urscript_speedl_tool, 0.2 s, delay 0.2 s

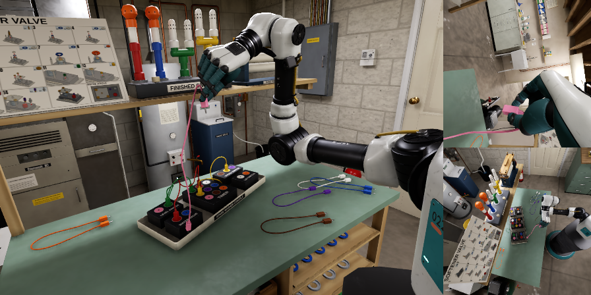R -39 74 581, -62 78 7, -37 -21 -91, 2, tips 14 36 124, 16 59 125, 7 46 62, -10 44 55, -22 43 50. Base. Camera 547, -2 32 95, 100 6 0

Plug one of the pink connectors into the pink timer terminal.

speedl(in_tool([0.000, 0.002, 0.001, 0.00, 0.00, 0.00]), a=5)
rq_move(255)
set_thumb([0.000, 0.000, 0.000])
set_index([0.000, 0.000, 0.000])
set_middle([0.000, 0.000, 0.000])
set_ring([0.000, 0.000, 0.000])
set_little([0.000, 0.000, 0.000])
set_base([0.000, 0.000, 0.00])
